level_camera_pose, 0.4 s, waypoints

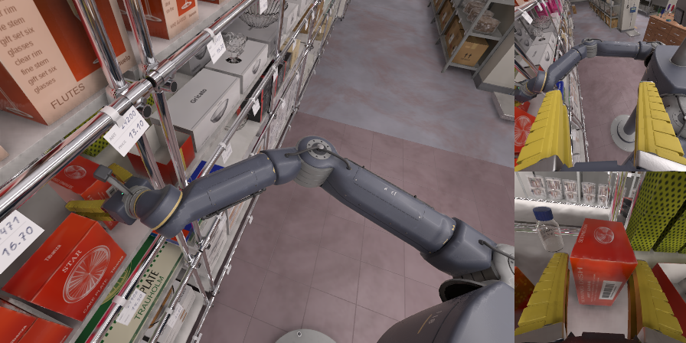R -355 510 351, -87 29 40, 42 0 91, 96. L -35 302 -21, 49 40 77, 85 -3 -52, 110. Camera 635, 4 77 64, 100 -5 0
R411627338413529540542500591096 L491575245549540577585497448110

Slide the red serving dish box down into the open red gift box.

R410628339413529540542500591077
